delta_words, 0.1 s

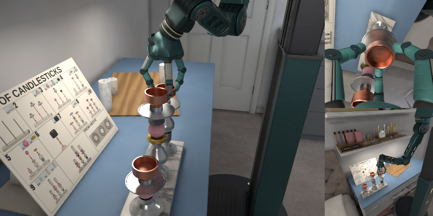R 10 296 707, 0 100 0, 93 0 -36, 60, tips 0 -38 152, 34 19 153, -32 19 153. Base. Camera 1285, 0 45 89, 100 -1 0

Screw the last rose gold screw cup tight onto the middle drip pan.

R right 1 away 2 ccw 29 open 1t500501500i500500500m501500500 B500500500
